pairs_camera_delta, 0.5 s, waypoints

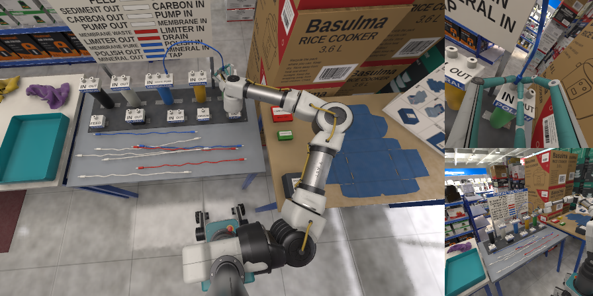R 9 -404 945, -12 -74 66, 99 -10 6, 5, tips 0 -13 198, 5 6 197, -2 6 196. Base. Camera 1736, 0 -36 -93

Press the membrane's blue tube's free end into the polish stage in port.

position x=+1 y=+1 z=-1 grip=+3 thumb thumb_x=+0 thumb_y=-2 thumb_z=+0 index index_x=+3 index_y=+1 index_z=+0 middle middle_x=-3 middle_y=+1 middle_z=+0 | base forward=+0 left=+0 turn_left=+0.0
